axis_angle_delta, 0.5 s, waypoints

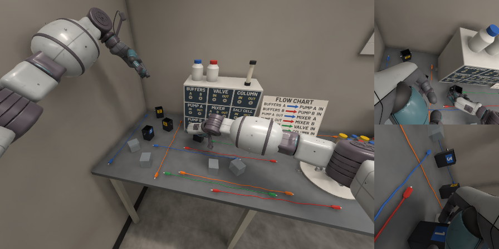R 890 -119 864, 58 -28 -76, 42 91 -1, 30, tips 24 23 140, 24 93 138, 9 54 82. L 890 141 1230, -54 -57 -61, -80 12 59, 6, tips 24 -39 133, 27 -77 135, 8 -54 93. Base. Camera 222 -6 1413, 81 -6 -58, -7 -100 0

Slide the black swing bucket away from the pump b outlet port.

right position: -4.8 -1.3 0.3; rotation: -0.01 0.04 1.00 5.1; gripper: 1.6; thumb: 0.0 1.0 -0.2; index: 0.2 -1.1 -0.4; middle: 0.0 0.2 -0.3
left position: 0.0 0.0 0.0; gripper: 0.6; thumb: 0.0 0.0 0.0; index: 0.0 0.0 0.0; middle: 0.0 0.0 0.0
base: 0.0 0.0 0.0
